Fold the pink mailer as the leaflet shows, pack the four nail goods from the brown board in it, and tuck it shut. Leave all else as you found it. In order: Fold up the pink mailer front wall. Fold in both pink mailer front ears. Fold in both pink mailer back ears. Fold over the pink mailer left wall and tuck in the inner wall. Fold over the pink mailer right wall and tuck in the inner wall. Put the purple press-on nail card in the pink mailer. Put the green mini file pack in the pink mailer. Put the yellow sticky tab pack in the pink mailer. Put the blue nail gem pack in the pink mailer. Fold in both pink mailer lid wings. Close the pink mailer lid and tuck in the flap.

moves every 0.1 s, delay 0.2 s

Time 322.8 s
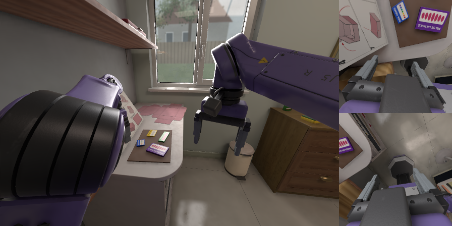C523 R532553315500600500589500455094e571528247 L444574354500600500589500455094e474520275 E527522

hold
R500498500 L500498500
R500492500e500492500 L500492500e500492500
R500484500e500484500 L500484500e500484500
R500475500e500476500 L500475500e500476500
R500468499e497472500 L500468499e499472499
R500466500e496471500 L500466500e498471499
R500468500e497471500 L500468500e499471499
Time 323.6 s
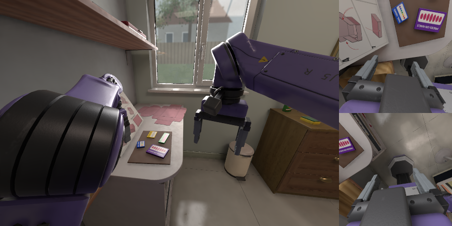C523 R532553315500600500589500455094e570528247 L444573354500600500589500455094e474520275 E527522

R500471500e499471500 L500471500e500471500
R500471500e500471500 L500471500e500471500
R500471500e500471500 L500470500e500471500
R500470500e500471500 L500471500e500471500
R500471500e500471500 L500471500e500471500
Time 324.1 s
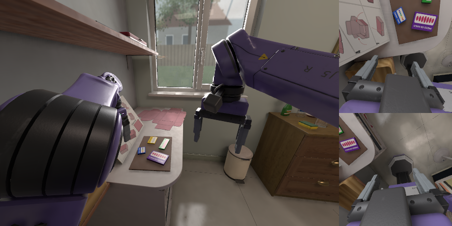C523 R532551315500600500589500455094e569528247 L444572354500600500590500455094e474519275 E527522

R500472500e501471500 L500472500e500471500
R500476500e504472500 L500475500e501472500
R500482500e505476500 L500482500e502476500
hold
hold
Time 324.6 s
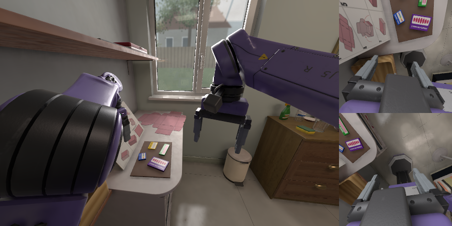C523 R532552315500600500589500455094e570528247 L444572354500600500589500455094e474519275 E527522

hold
R500499500
hold
hold
hold
Le490496496
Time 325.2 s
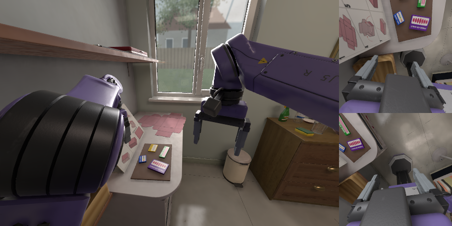C523 R532553315500600500589500455094e571528247 L444574354500600500589500455094e474520275 E527522

Le483492494
hold
hold
hold
hold
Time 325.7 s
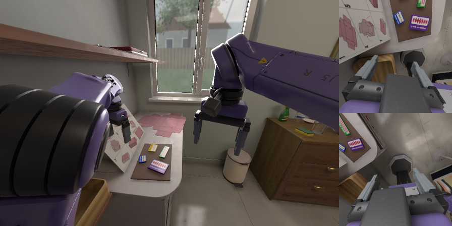C523 R532553315500600500589500455094e571528247 L444574354500600500589500455094e470518274 E527522

hold
hold
hold
B504500494
B512500483
B521499470
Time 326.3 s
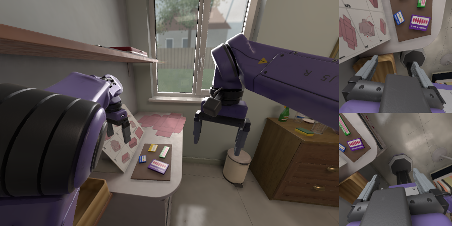C523 R532553315500600500589500455094e571528247 L444574354500600500589500455094e470518274 E527522

R504501503 L504501503 B529499458
R504501502 B536498449
L503500501 B542498440
R502500499 B547497433
B551497427
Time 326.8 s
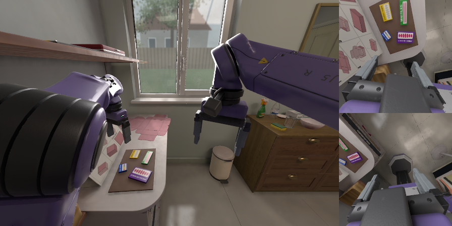C523 R532553315500600500589500455094e569528247 L445574354500600500589500455094e468518271 E527522

B554496423
B556496420
L502499500 B556496421
B554496424
B551496427
